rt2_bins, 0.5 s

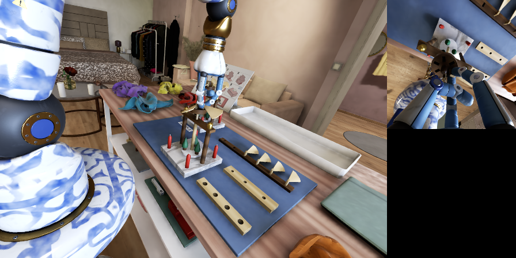R 460 72 231, -2 -1 -100, 3 -100 1, 15, tips 0 28 100, 8 4 147, -8 4 147. Base. Camera 129 -324 408, 54 70 -47, 82 -55 14

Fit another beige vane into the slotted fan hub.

0 128 128 128 128 128 128 210 128 127 127 146 133 134 109 133 134 128 128 128
